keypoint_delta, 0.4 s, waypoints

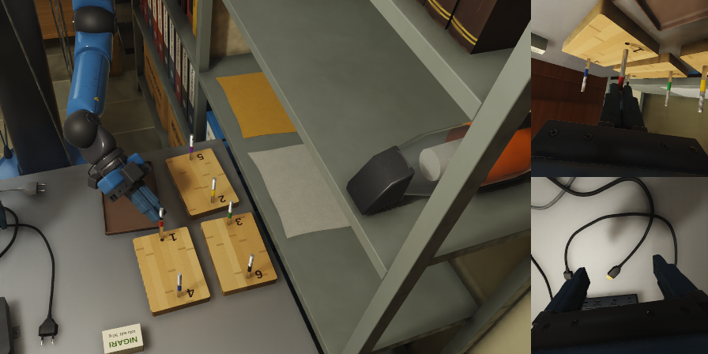R -450 936 615, 0 100 0, 91 0 42, 94. L -109 933 679, 70 53 -48, 56 1 83, 7. Camera 1035, 9 76 65, 99 -12 0

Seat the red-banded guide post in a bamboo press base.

R500500500 L499506501499492492506493503
